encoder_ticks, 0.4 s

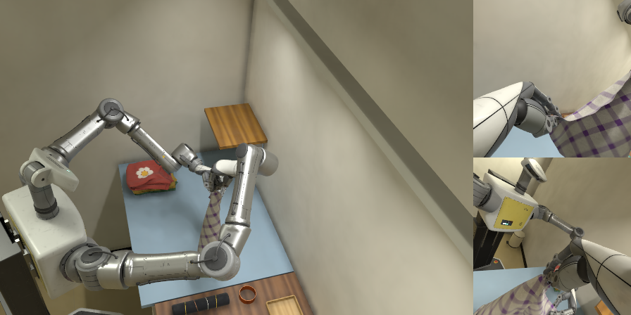R joints 93 67 -53 83 149 -97 -59, 565 -213 1277, -9 18 -98, -43 88 20, 0, tips 20 57 130, 28 62 137, 5 49 131, -11 51 131. L joints 93 43 -109 95 60 20 95, 661 -92 1062, -38 -78 -50, -83 52 -18, 0, tips 19 -52 132, 29 -58 135, 6 -57 135, -11 -53 132. Torso joints 719. Base. Camera -132 -1042 2435, 50 54 -68, 77 -63 7
3102,2811,1440,2998,3749,939,1380,0,20,57,130,28,62,137,5,49,131,-11,51,131,3109,2542,805,3131,2734,2281,3128,0,19,-52,132,29,-58,135,6,-57,135,-11,-53,132,719,0,0,2048

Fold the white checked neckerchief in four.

3082,2852,1436,3043,3729,1000,1410,0,22,76,118,21,39,126,6,48,130,-11,51,131,3168,2566,784,3127,2691,2229,3105,0,22,-75,118,22,-40,127,6,-49,131,-11,-53,132,719,0,0,2048
